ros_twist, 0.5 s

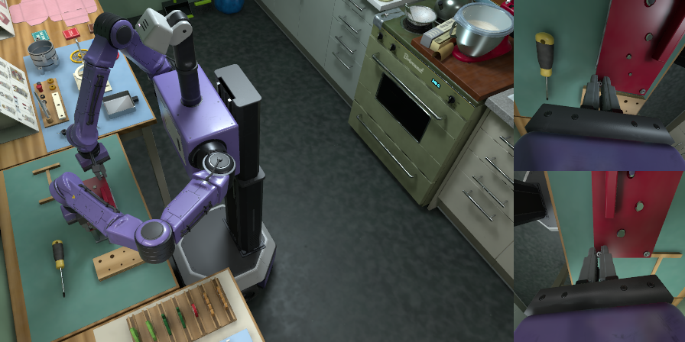R 398 -72 102, 0 0 -100, 98 19 0, 9. L 482 118 102, 0 0 -100, -100 -4 0, 9. Base. Camera 318 988 1309, -28 -54 -79, -90 44 1

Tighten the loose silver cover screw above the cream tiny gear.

right_twist: {linear: {x: 0.000, y: 0.000, z: 0.000}, angular: {x: 0.00, y: 0.00, z: 0.00}}
right_gripper: {position: 0.020}
left_twist: {linear: {x: 0.000, y: 0.000, z: 0.000}, angular: {x: 0.00, y: 0.00, z: -0.01}}
left_gripper: {position: 0.024}
cmd_vel: {linear: {x: 0.000, y: 0.000}, angular: {z: 0.000}}
